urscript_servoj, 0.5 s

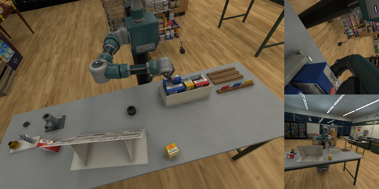R joints 92 22 -91 103 126 -73 -116, 375 114 963, 12 46 -88, -99 -1 -14, 38, tips 16 20 124, 24 73 126, 6 73 126, -10 43 56, -22 42 51. Torso joints 649. Base. Camera 954 -139 1603, -63 6 -78, 22 97 -11
servoj([1.6060, 0.3849, -1.5876, 1.8059, 2.2066, -1.2708, -2.0179])
rq_move(153)
set_thumb([0.016, 0.020, 0.124])
set_index([0.024, 0.073, 0.126])
set_middle([0.006, 0.073, 0.126])
set_ring([-0.010, 0.043, 0.056])
set_little([-0.022, 0.042, 0.051])
set_torso([0.649])
set_base([0.000, 0.000, 0.0000])

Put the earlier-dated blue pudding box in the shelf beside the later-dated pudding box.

servoj([1.5650, 0.3880, -1.6053, 1.8076, 2.1652, -1.2517, -2.0320])
rq_move(192)
set_thumb([0.017, 0.037, 0.121])
set_index([0.023, 0.065, 0.124])
set_middle([0.006, 0.065, 0.123])
set_little([-0.021, 0.041, 0.051])
set_base([0.000, 0.000, -0.0002])
